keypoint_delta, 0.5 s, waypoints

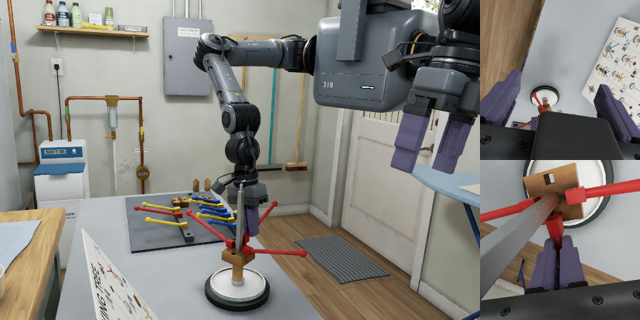R 43 400 856, 15 98 -11, -76 18 62, 8. L 262 117 486, -16 99 -1, -84 -14 -53, 94. Base. Camera 550, 1 24 97, 100 -4 0

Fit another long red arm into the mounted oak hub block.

R500512500493502505506499495 L500500500 B499501500
